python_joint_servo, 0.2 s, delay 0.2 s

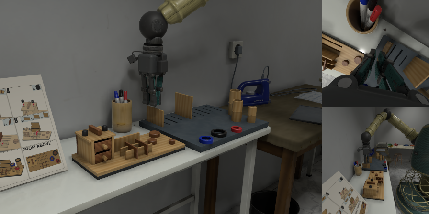R joints 127 11 46 99 -53 -55 57, 719 54 112, 1 0 -100, 10 -100 0, 10. Torso joints 411. Camera 21 766 377, 65 -71 -28, -73 -68 2
arm.servo_j([2.212, 0.189, 0.805, 1.733, -0.922, -0.967, 0.988])
arm.gripper.move(0.010)
torso.move(0.411)

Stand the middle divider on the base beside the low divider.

arm.servo_j([2.232, 0.200, 0.756, 1.727, -0.888, -0.959, 1.126])
